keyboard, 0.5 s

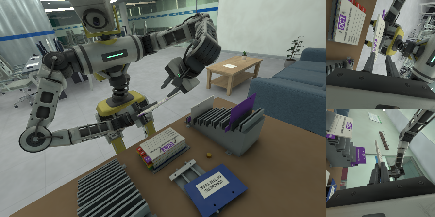R -71 334 559, 92 -37 12, -39 -84 37, 4. L -10 241 503, -56 71 44, -53 -71 47, 30. Base. Camera 544, -6 54 84, 99 11 0

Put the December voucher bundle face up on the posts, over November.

R> a13 f52 s10 i14 e6 j13 x4 L> a28 f82 s5 k15 q3 l2 x8
